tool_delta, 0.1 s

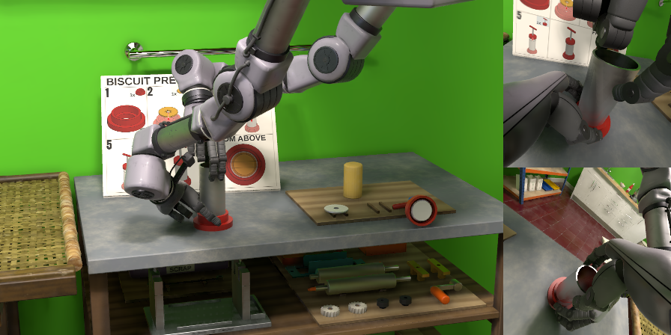R -86 467 1683, 0 100 0, 27 0 -96, 59, tips 15 10 124, 24 83 126, 5 84 125, -11 40 66, -27 37 59. L -92 568 1684, 71 68 20, 30 -3 -95, 61, tips 15 -8 124, 24 -81 125, 5 -87 125, -12 -43 55, -28 -40 51. Base. Camera 1349, 0 27 96, 100 1 0

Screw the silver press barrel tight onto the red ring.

R500500500500500500501t500500500i500501500m500501500r500500500l500500500 L499501502500500499485t504455489i498523496m500523496r500501501l500500500 B500500500
